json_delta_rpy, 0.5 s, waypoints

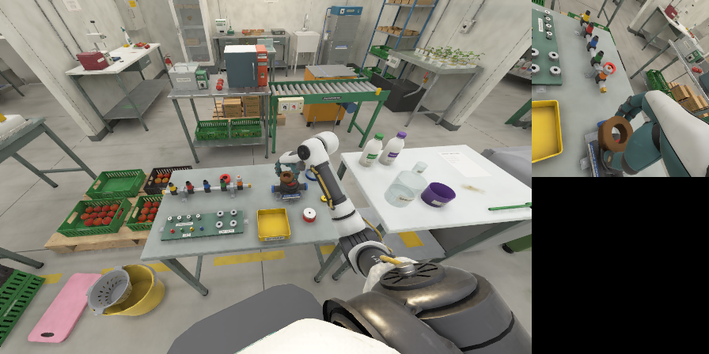R 502 -303 164, 1 0 -100, 86 52 0, 49, tips 15 14 124, 24 78 125, 6 78 125, -9 41 58, -21 41 52. Base. Head -22 46. Camera 66 -35 685, 64 -26 -72, -38 -93 0

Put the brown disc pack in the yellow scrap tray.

{"arm": {"position": {"x": -72.5, "y": 74.7, "z": -60.5}, "rotation": {"roll": 0.2, "pitch": 0.2, "yaw": -0.9}, "grip": 0.35, "thumb": {"thumb_x": 0.9, "thumb_y": 21.9, "thumb_z": -4.0}, "index": {"index_x": -1.1, "index_y": -11.6, "index_z": -1.8}, "middle": {"middle_x": -0.5, "middle_y": -12.5, "middle_z": -3.0}, "ring": {"ring_x": -1.0, "ring_y": 0.8, "ring_z": -0.8}, "little": {"little_x": -0.1, "little_y": 1.3, "little_z": -1.2}}, "base": {"forward": 0.1, "left": -0.1, "turn_left": 0.0}}
